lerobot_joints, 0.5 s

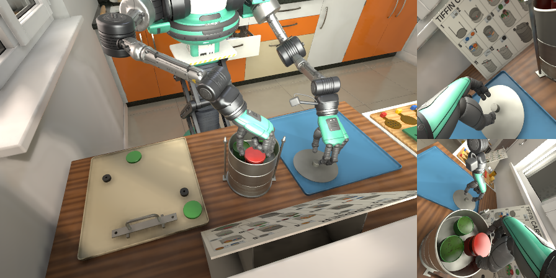R joints 98 31 -100 69 105 -44 -35, 653 -88 177, 18 -7 -98, 44 90 2, 34, tips 15 12 124, 15 80 125, 6 43 71, -10 40 64, -21 40 58. L joints 48 19 -32 71 26 -64 13, 660 158 60, 1 0 -100, -98 18 -1, 35, tips 15 -22 124, 23 -72 125, 7 -72 126, -10 -40 66, -21 -39 59. Torso joints 254. Base. Camera 987 -325 624, -68 22 -70, 35 94 -5
{"right_j1.pos": 97.7, "right_j2.pos": 31.2, "right_j3.pos": -99.6, "right_j4.pos": 68.8, "right_j5.pos": 105.3, "right_j6.pos": -43.7, "right_j7.pos": -35.4, "right_grip.pos": 36, "right_thumb_x.pos": 15.1, "right_thumb_y.pos": 12.3, "right_thumb_z.pos": 124.1, "right_index_x.pos": 14.7, "right_index_y.pos": 80.3, "right_index_z.pos": 125.5, "right_middle_x.pos": 6.4, "right_middle_y.pos": 43.2, "right_middle_z.pos": 71.4, "right_ring_x.pos": -9.5, "right_ring_y.pos": 39.9, "right_ring_z.pos": 63.9, "right_little_x.pos": -21.3, "right_little_y.pos": 39.5, "right_little_z.pos": 57.7, "left_j1.pos": 48.1, "left_j2.pos": 18.5, "left_j3.pos": -31.7, "left_j4.pos": 70.8, "left_j5.pos": 26.3, "left_j6.pos": -63.7, "left_j7.pos": 12.9, "left_grip.pos": 37, "left_thumb_x.pos": 15.1, "left_thumb_y.pos": -21.8, "left_thumb_z.pos": 124.2, "left_index_x.pos": 23.4, "left_index_y.pos": -72.0, "left_index_z.pos": 125.5, "left_middle_x.pos": 6.6, "left_middle_y.pos": -72.2, "left_middle_z.pos": 125.5, "left_ring_x.pos": -9.6, "left_ring_y.pos": -40.1, "left_ring_z.pos": 65.8, "left_little_x.pos": -21.3, "left_little_y.pos": -38.9, "left_little_z.pos": 59.1, "t1.pos": 253.8, "forward.pos": 0.0, "left.pos": 0.0, "turn_left.pos": 0.0}

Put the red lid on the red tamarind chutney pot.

{"right_j1.pos": 96.5, "right_j2.pos": 30.7, "right_j3.pos": -101.5, "right_j4.pos": 68.2, "right_j5.pos": 106.0, "right_j6.pos": -41.1, "right_j7.pos": -36.4, "right_grip.pos": 33, "right_thumb_x.pos": 15.0, "right_thumb_y.pos": 14.7, "right_thumb_z.pos": 124.1, "right_index_x.pos": 14.9, "right_index_y.pos": 78.7, "right_index_z.pos": 125.4, "right_middle_x.pos": 6.4, "right_middle_y.pos": 43.2, "right_middle_z.pos": 72.2, "right_ring_x.pos": -9.6, "right_ring_y.pos": 40.0, "right_ring_z.pos": 63.8, "right_little_x.pos": -21.2, "right_little_y.pos": 39.5, "right_little_z.pos": 57.6, "left_j1.pos": 48.1, "left_j2.pos": 18.5, "left_j3.pos": -31.7, "left_j4.pos": 70.9, "left_j5.pos": 26.3, "left_j6.pos": -63.7, "left_j7.pos": 12.9, "left_grip.pos": 37, "left_thumb_x.pos": 15.2, "left_thumb_y.pos": -21.6, "left_thumb_z.pos": 124.2, "left_index_x.pos": 23.4, "left_index_y.pos": -72.0, "left_index_z.pos": 125.4, "left_middle_x.pos": 6.6, "left_middle_y.pos": -72.2, "left_middle_z.pos": 125.5, "left_ring_x.pos": -9.7, "left_ring_y.pos": -40.1, "left_ring_z.pos": 65.9, "left_little_x.pos": -21.1, "left_little_y.pos": -38.9, "left_little_z.pos": 59.1, "t1.pos": 253.5, "forward.pos": -0.1, "left.pos": 0.0, "turn_left.pos": 0.0}
